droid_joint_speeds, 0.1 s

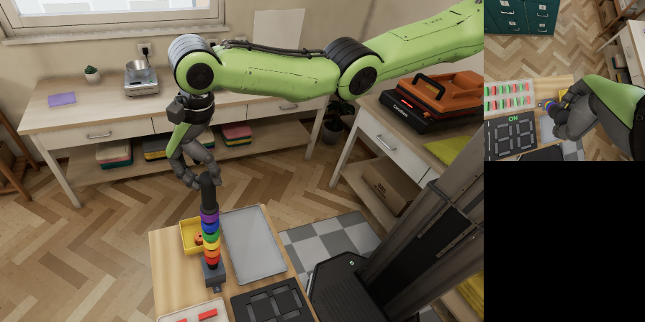R joints 72 3 32 -100 43, 685 -169 421, -37 42 -83, 59 -58 -55, 34, tips 17 21 124, 23 70 125, 5 71 124, -11 43 55. Torso joints 927. Base. Camera 772 172 815, -31 -65 -69, -92 38 5

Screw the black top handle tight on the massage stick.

[-0.27, 0.01, 0.59, -0.46, 2.03, 0.80, -0.015, 0.006, 0.000, 0.000, 0.000, 0.000, 0.000, 0.000, 0.000, 0.000, 0.000, 0.000, 0.000, 0.000, 0.000, 0.00]
